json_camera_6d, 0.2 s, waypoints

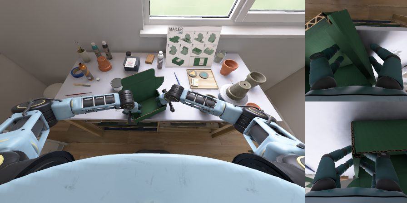R 59 -6 707, -24 16 96, -89 35 -28, 4, tips 18 -12 127, 19 8 126, -19 8 126, -19 -11 127. L -129 64 685, -2 34 94, -100 0 -2, 65, tips 18 40 131, 19 -41 131, -19 -41 131, -19 40 131. Base. Head 1 60. Camera 1395, 0 -51 -86
{"right": {"position": [0.059, -0.006, 0.707], "rotation": [0.376, 0.925, -0.055, -0.894, 0.347, -0.284], "gripper": 0.004, "thumb": [0.018, -0.012, 0.127], "index": [0.019, 0.008, 0.126], "middle": [-0.019, 0.008, 0.126], "ring": [-0.019, -0.011, 0.127]}, "left": {"position": [-0.129, 0.064, 0.685], "rotation": [0.004, 0.942, -0.336, -1.000, -0.005, -0.023], "gripper": 0.065, "thumb": [0.018, 0.040, 0.131], "index": [0.019, -0.041, 0.131], "middle": [-0.019, -0.041, 0.131], "ring": [-0.019, 0.040, 0.131]}, "base": [0.000, 0.000, 0.000], "head": [0.012, 1.040]}

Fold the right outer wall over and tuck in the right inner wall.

{"right": {"position": [0.062, -0.005, 0.710], "rotation": [0.274, 0.956, -0.106, -0.844, 0.186, -0.502], "gripper": 0.000, "thumb": [0.018, 0.003, 0.121], "index": [0.019, -0.014, 0.114], "middle": [-0.019, -0.020, 0.107], "ring": [-0.019, 0.013, 0.114]}, "left": {"position": [-0.128, 0.070, 0.695], "rotation": [-0.020, 0.942, -0.335, -0.998, -0.038, -0.048], "gripper": 0.049, "thumb": [0.018, 0.041, 0.131], "index": [0.019, -0.028, 0.133], "middle": [-0.019, -0.041, 0.131], "ring": [-0.019, 0.015, 0.127]}, "base": [0.000, 0.000, 0.000], "head": [0.009, 1.040]}
